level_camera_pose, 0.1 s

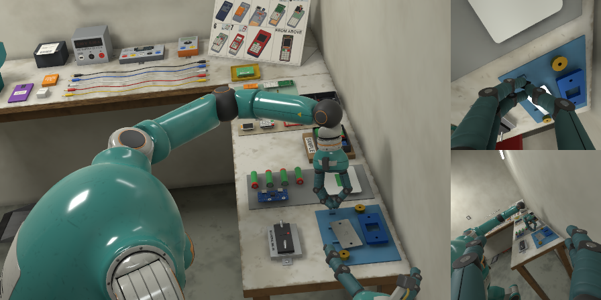R 168 713 759, 7 7 99, 90 42 -10, 126, tips 0 -75 146, 12 74 147, -12 74 147. L 176 952 1257, 1 97 -25, 88 -12 -45, 0, tips 0 7 145, 12 -8 147, -12 -3 144. Base. Camera 995, -6 52 85, 99 11 0
R542678440507507599590542490126t500500500i500500500m500500500 L544738564501597475588488455000t500500500i500500500m500500500 B500500500

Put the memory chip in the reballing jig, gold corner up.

L544738564501599488600498495001t500493497i500508497m500502499
